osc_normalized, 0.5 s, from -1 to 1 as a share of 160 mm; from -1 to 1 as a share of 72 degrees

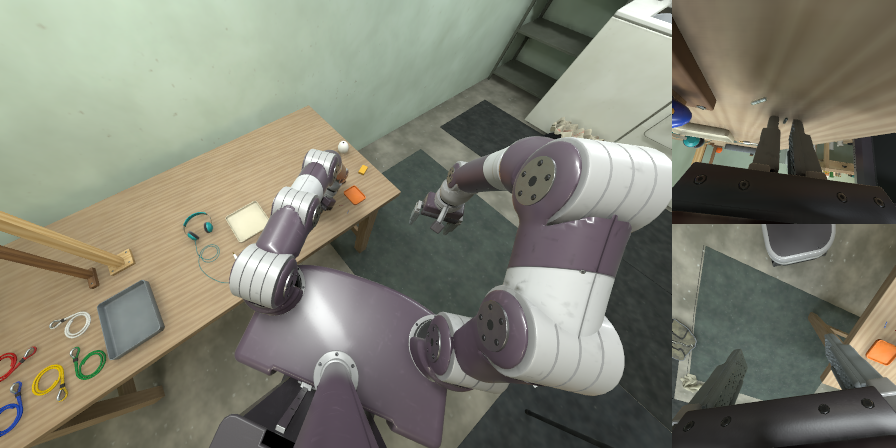R 397 -142 243, 0 0 -100, 0 100 0, 94. L 404 276 18, -66 31 -69, -43 -90 0, 15. Camera 3 22 857, 43 15 -89, 34 -94 0

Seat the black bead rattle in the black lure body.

[0.000, 0.000, 0.000, 0.000, 0.000, 0.000, -1.00, -0.004, 0.003, 0.001, 0.002, -0.004, 0.000, 1.00]
